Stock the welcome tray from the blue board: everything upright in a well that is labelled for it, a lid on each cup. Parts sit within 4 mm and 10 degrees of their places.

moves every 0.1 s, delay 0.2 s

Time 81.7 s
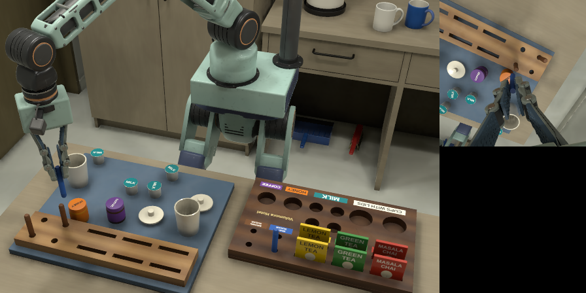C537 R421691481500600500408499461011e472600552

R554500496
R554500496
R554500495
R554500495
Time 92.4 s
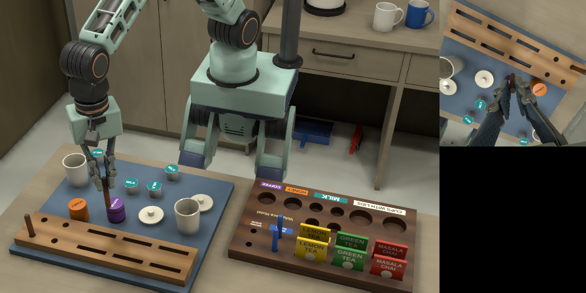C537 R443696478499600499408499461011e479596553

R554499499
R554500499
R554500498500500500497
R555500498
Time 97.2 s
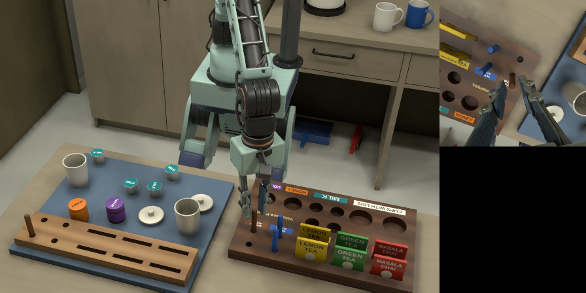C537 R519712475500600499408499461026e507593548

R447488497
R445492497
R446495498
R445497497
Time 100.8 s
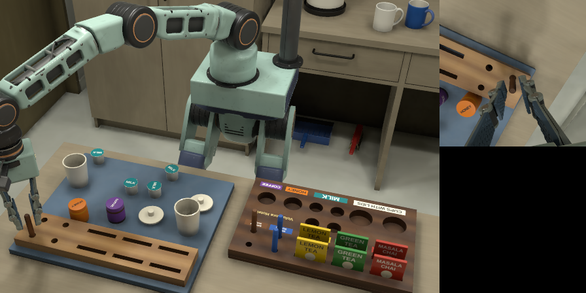C537 R397716471500600500408500461026e453636538

hold
hold
hold
hold
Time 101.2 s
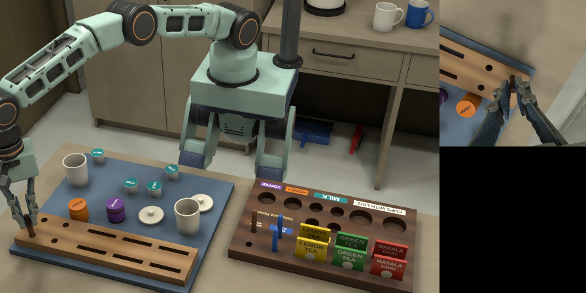C537 R397716471500600499408499461011e453635538

R500499500501500500497
R500492500
R501485500
R506478500
R515478499
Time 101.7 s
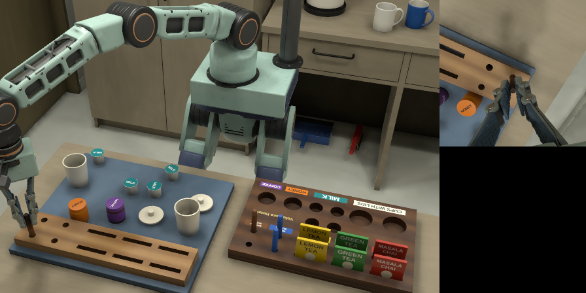C537 R397714471500600500408500461011e453635538

R531482498
R547487498
R554491499
R555495499
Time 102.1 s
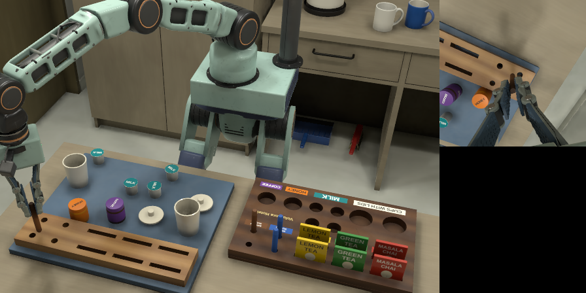C537 R404706470500600500408500461011e458626540

R556497498
R556497498
R555498498
R555499498
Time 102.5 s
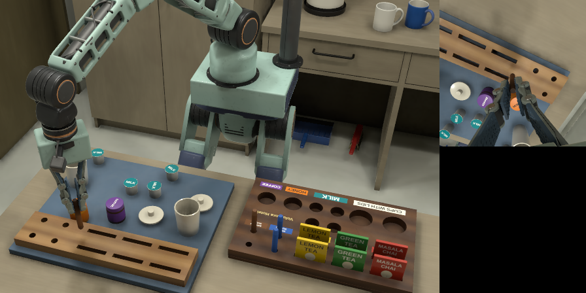C537 R431703469499600500408499462011e473606544

R555499498
R556500498
R555500498
R555500498
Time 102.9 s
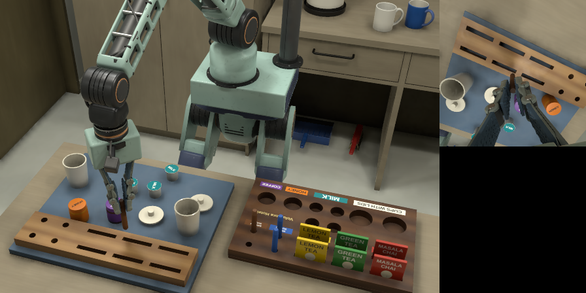C537 R456703468499600500408499462011e484599546

R555501498
R555502498
R555503498
R555504499
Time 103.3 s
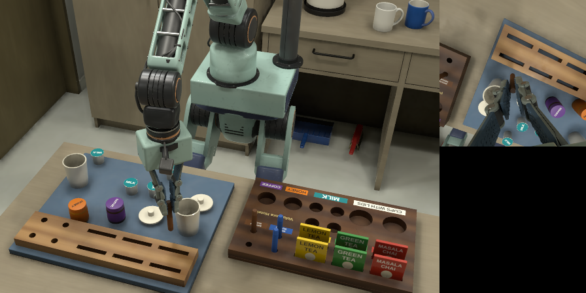C537 R480703467499600500408499462011e494596546

R553506498
R551507498500501499500
R543509499
R532510499
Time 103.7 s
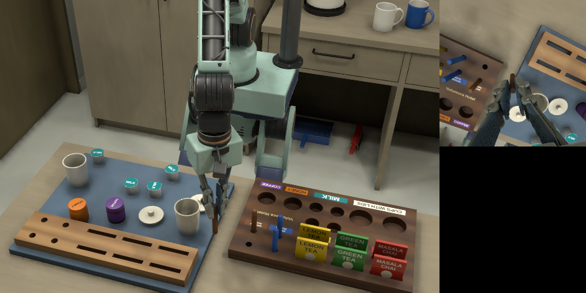C537 R504705465499600500408499462011e503596544

R519511499
R509510499
R503506500
hold
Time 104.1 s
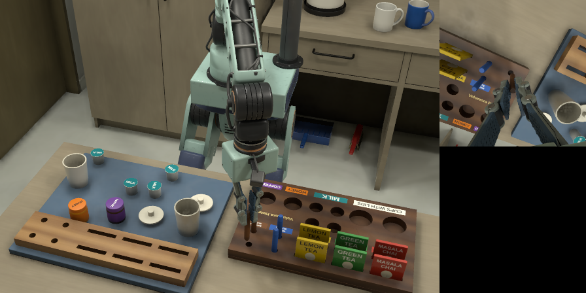C537 R516710465500600500407500463011e507597541

hold
hold
R500501500
R501502500499500501500
R501504500
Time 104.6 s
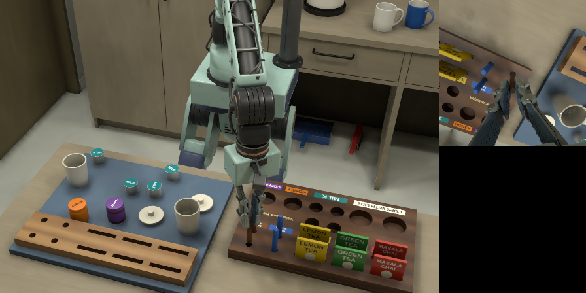C537 R516711465500600500407500462011e507598541

R500504500
R499505500
R500506500
R500506501
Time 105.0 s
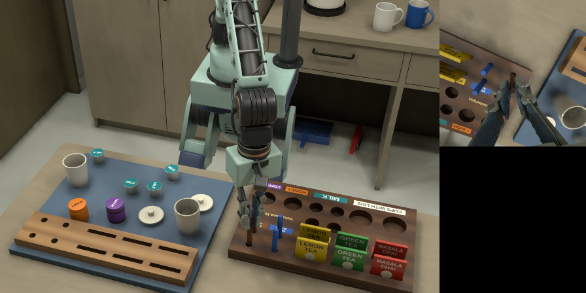C537 R517712465499600499407499462011e507598541

R500506500
R500505500
R500505500
R500506500
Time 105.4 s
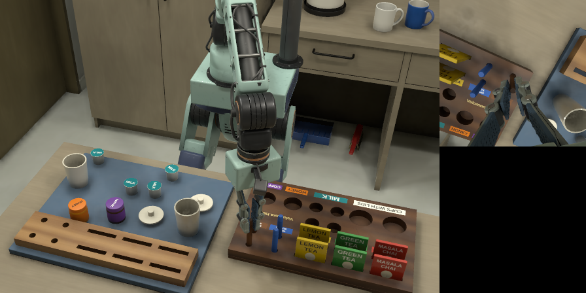C537 R517715465499600499407499462011e507599540

R500506500
R500504500
hold
hold
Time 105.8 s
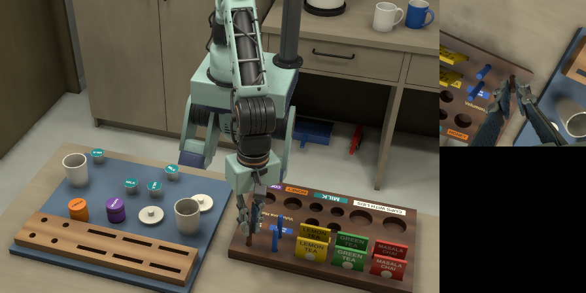C537 R517718465499600499407499462011e507600539

R500501500500500500540
R500501500500500500540
R500501500500500500540
R500500500500500500540
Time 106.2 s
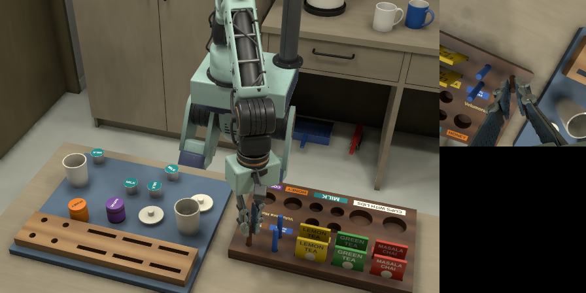C537 R517718465499600499407499462013e507600539

R500499500500500500540
R500499500500500500532
hold
hold
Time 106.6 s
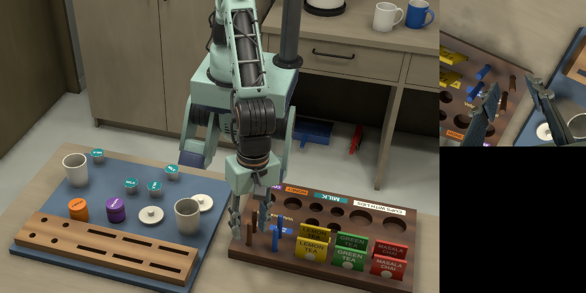C537 R517718465499600499407499462057e507600539

R500498500
R500492500
R499483500
R495474502
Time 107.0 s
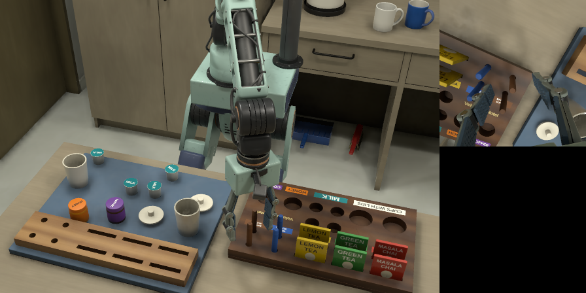C537 R517717465499600499407499462074e507599539

R486470506
R473477512
R462486517501499500500
R457494519
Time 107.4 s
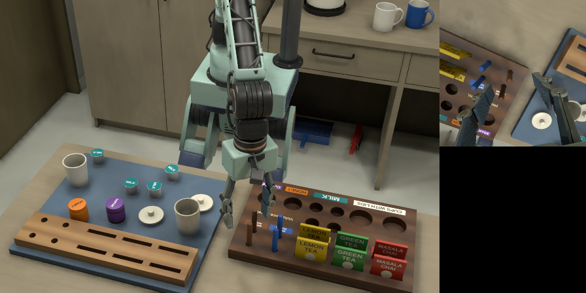C537 R512706467499600498407499462074e505594546

R457499519
R460503517
R465506515501500500500
R473510511
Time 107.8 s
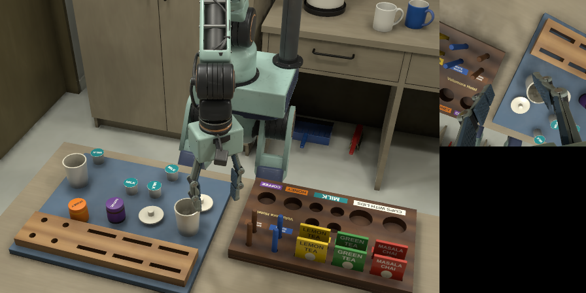C537 R494704475500600499408499462074e498590553

R481512508
R490511504500500500500
R496509502
hold
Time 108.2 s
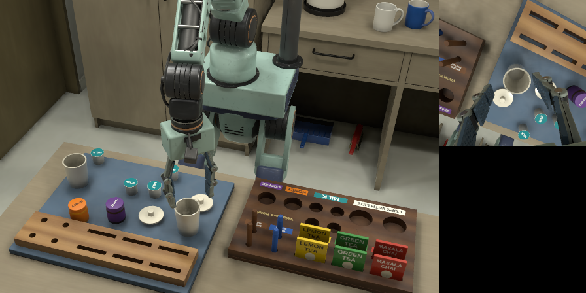C537 R483708480500600500408500462074e495591553

hold
hold
R499505500
R498511499
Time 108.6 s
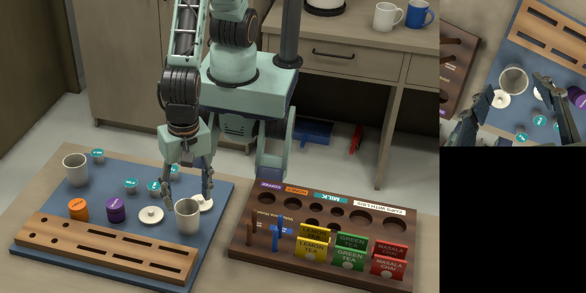C537 R483710480500600500408500461074e495591553

R499516499
R500516499
R500513500
R500509500
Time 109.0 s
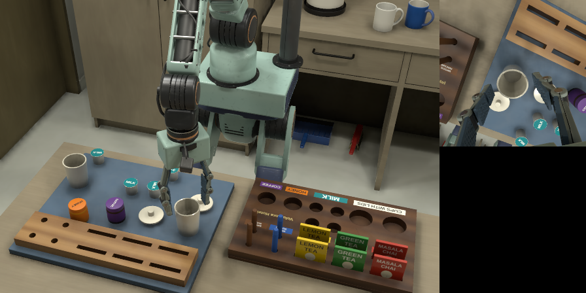C537 R483715480500600500408500462074e494593550

R500504500
hold
hold
R500500500500500500477
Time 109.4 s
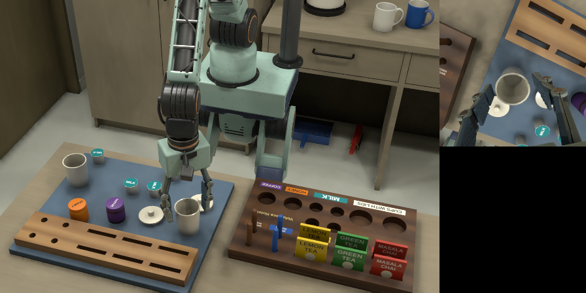C537 R483718480500600500408500462074e493594549

hold
hold
hold
hold
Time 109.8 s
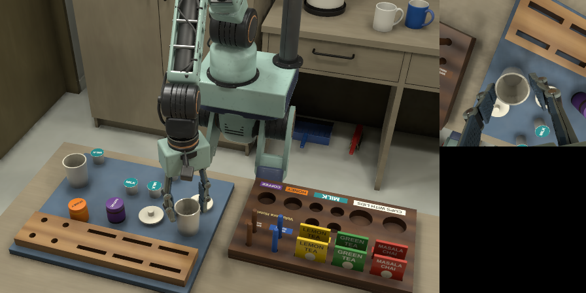C537 R483718480500600500408500462057e493594549

hold
R500499500
R500492500
R502482500
R508470500
R515462501
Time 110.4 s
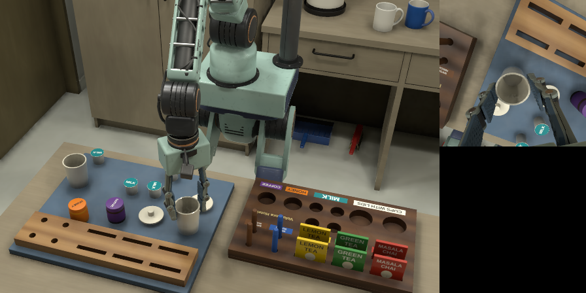C537 R483716480500600500408500462056e493594549

R527462501
R538467500
R546477500
R550485501
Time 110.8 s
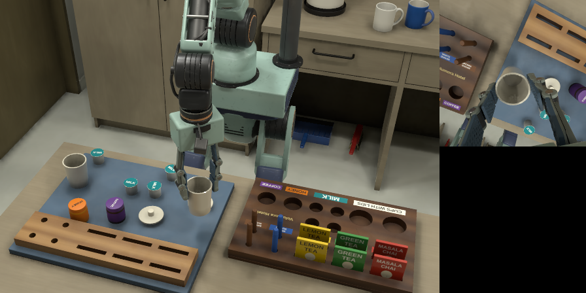C537 R492700480500600499408500462056e498588557

R551491501
R553495500
R553498500
R552500500
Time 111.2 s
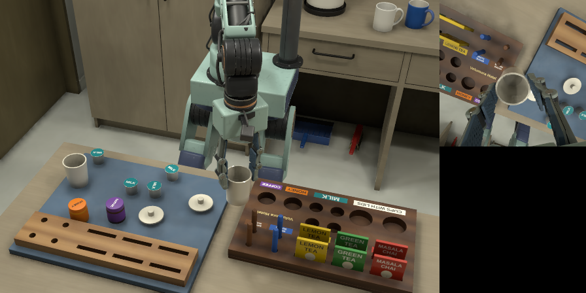C537 R514694480500600500408500462056e506586559

R553500500
R553500501
R553500501
R554500500
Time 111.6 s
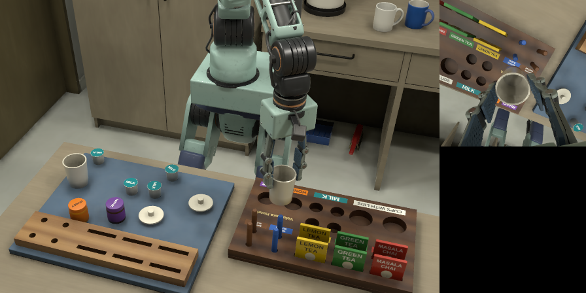C537 R537694480499600500408499462056e513587557

R553502500
R552503500
R552505500500500499500
R552507500
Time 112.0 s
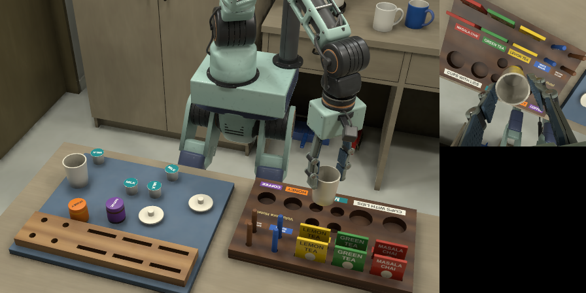C537 R561695480499600500408499462056e521590552

R552510501
R551513501
R547518500500500499500
R540522500
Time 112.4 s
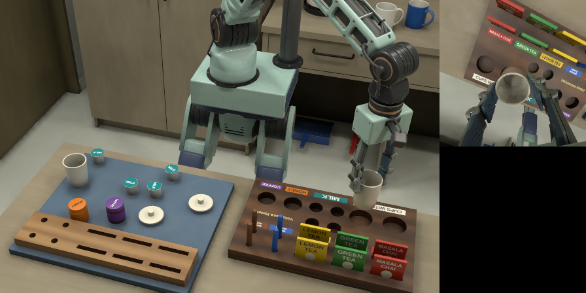C537 R583698479499600500408500462056e532597546

R529525500
R518524500
R508519499
R503513500
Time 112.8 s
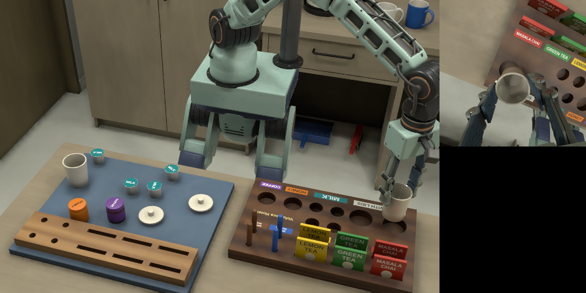C537 R600710479500600500408500462056e544608539

hold
R500501500
hold
hold
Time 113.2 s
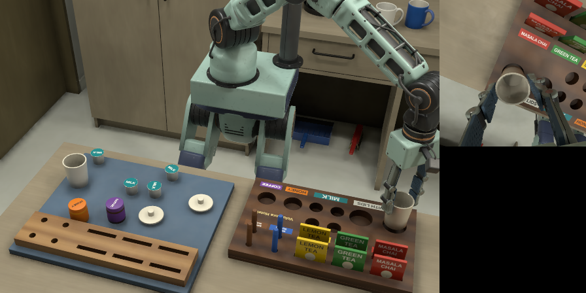C537 R601713479500600500408500462056e545609538

R500500500
R501501499499500501500
R501503499
R501505499
R499506500
R499506500
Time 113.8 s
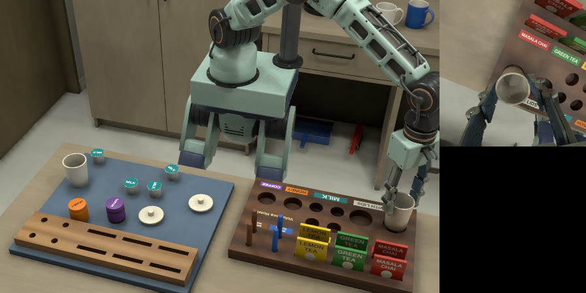C537 R601714479499600499408499462056e545609538

R500505500
R500505500
R500505500
R500505500
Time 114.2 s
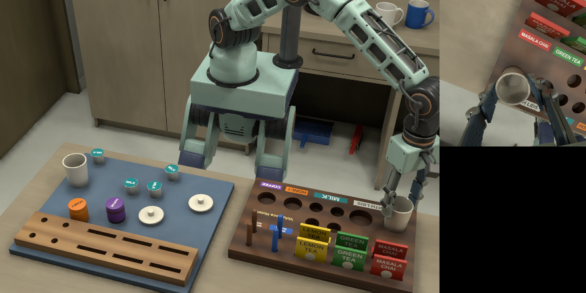C537 R601717479499600499408499462056e546611538

R500505500
R500506500
R500504500
hold
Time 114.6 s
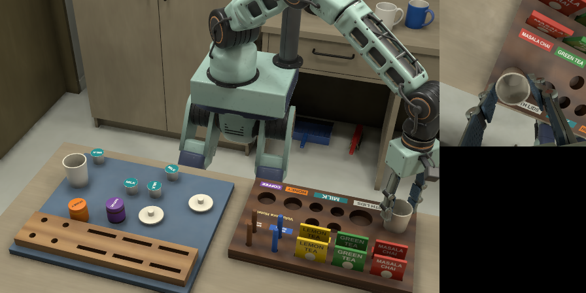C537 R601719479499600499408499462056e546612537

R500500500
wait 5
R500500500500500500518
hold
hold
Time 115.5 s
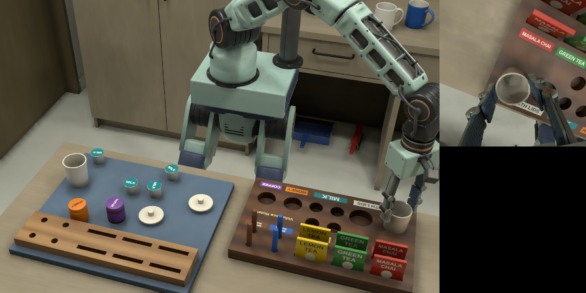C537 R601720479499600499408499462056e546612537

hold
hold
hold
R500497500
R500489500
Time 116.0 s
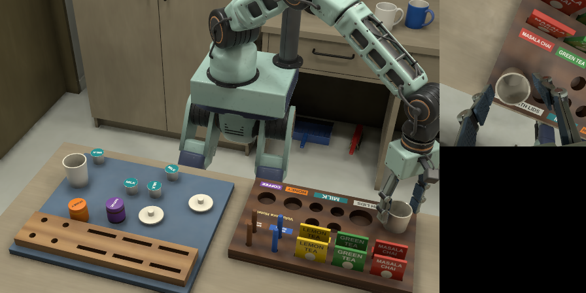C537 R601720479499600499408499462074e546612537

R495480501
R483473503
R469474506
R457481509
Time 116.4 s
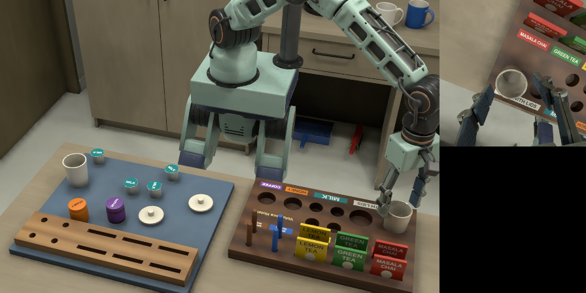C537 R599714479499600499408499462074e545609538

R451488511
R448492512
R448494511
R447495511
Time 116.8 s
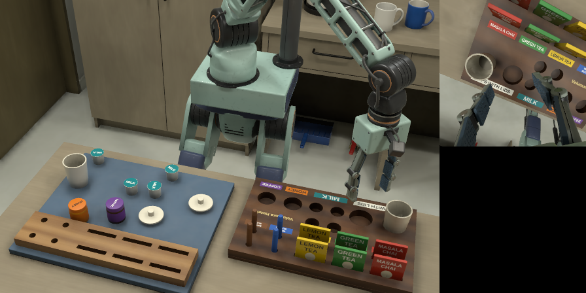C537 R580706483500600498408499462074e534598546

R447496511
R448497511
R447498511
R447498511
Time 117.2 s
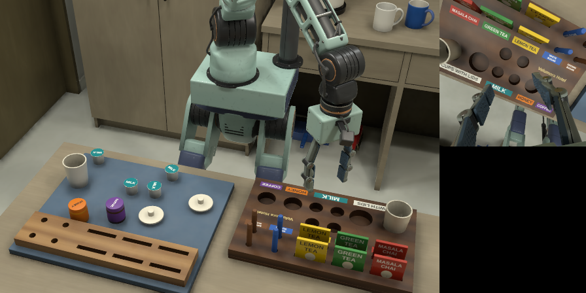C537 R557704489500600499408500462074e522589555

R447498511
R448499511
R447500511
R446499511
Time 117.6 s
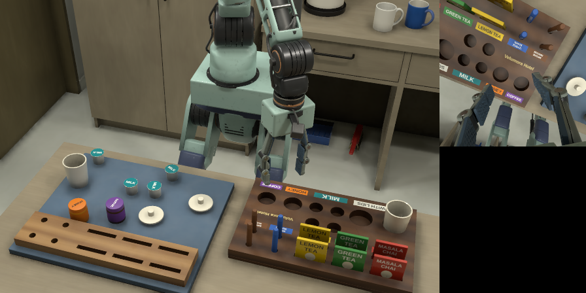C537 R533703494500600499408500462074e514584563

R447499511
R447500511
R448500510
R446500511
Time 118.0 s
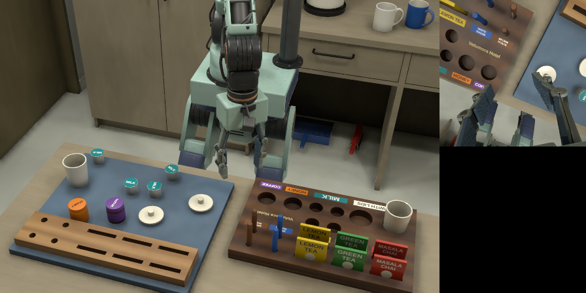C537 R510703499500600499408500462074e508581570

R447501511
R447501511
R447501510
R447500510
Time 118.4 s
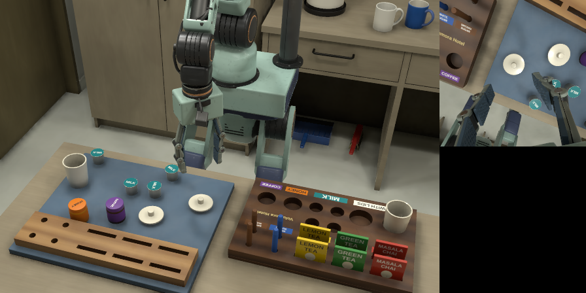C537 R487703505501600499408500462074e503580574

R448501511
R448502511
R447502511
R446502511
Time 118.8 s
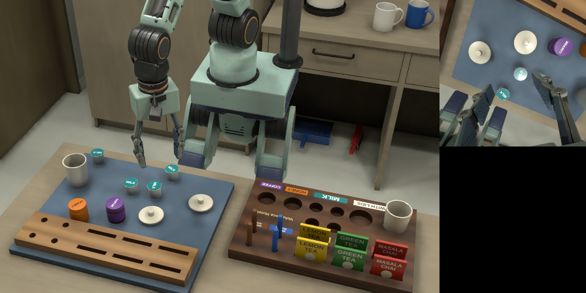C537 R463704510501600500408500462074e497581573

R448502511
R447503511
R448504511
R450505510
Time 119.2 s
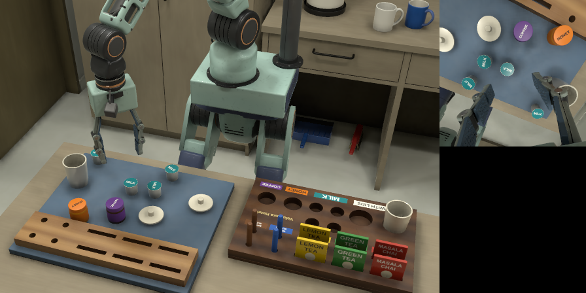C537 R440704515501600500408500462074e488584571

R455505509
R462506508
R471507506
R483508504
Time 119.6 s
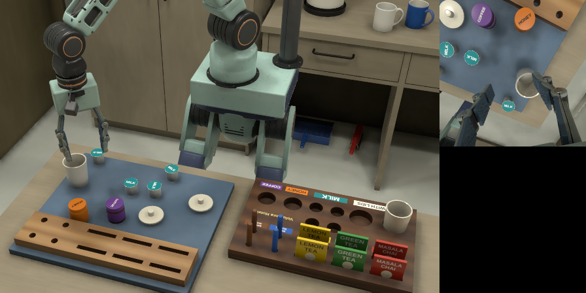C537 R419707520501600500408501462074e477589568

R492507502
R496503500
hold
hold
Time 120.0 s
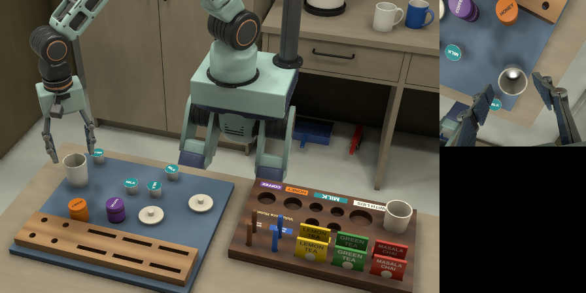C537 R412710521500600500408500462074e471593567

hold
R501506501
R502512501
R501515501
R500516500
